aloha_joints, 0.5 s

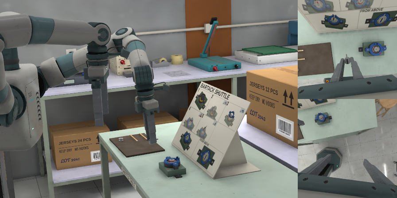R joints -13 131 30 118 -49 81 -139, 440 -350 289, 0 0 -100, 0 -100 0, 128. L joints 112 13 -111 100 -76 73 106, 577 0 93, 8 4 -100, 41 -91 -1, 24. Torso joints 634. Base. Camera 656 -1825 694, -4 97 -23, 100 3 -5
[1.956, 0.222, -1.934, 1.749, -1.322, 1.279, 1.849, 0.19, -0.233, 2.292, 0.530, 2.061, -0.857, 1.417, -2.428, 1.00, 0.634, 0.000, 0.000, 0.000]

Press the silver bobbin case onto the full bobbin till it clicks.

[1.868, -0.058, -1.899, 1.286, -1.308, 1.346, 1.641, 0.14, -0.233, 2.293, 0.531, 2.061, -0.856, 1.416, -2.426, 1.00, 0.634, 0.000, 0.000, 0.000]
